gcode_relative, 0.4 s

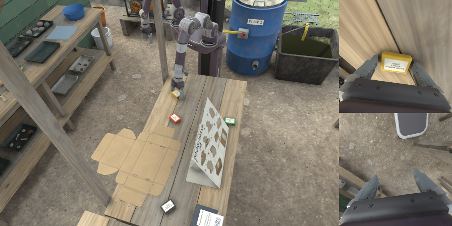R 331 -268 165, 4 0 -100, 0 100 0, 94. L 458 277 19, 17 0 -99, 0 100 0, 94. Base. Camera 1187 1310 1288, -34 -55 -76, -79 61 -8

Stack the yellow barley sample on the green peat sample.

T2 G91 G1 X0.6 Y-0.6 Z0.1 A0.0 B0.2 C0.4 S64.9
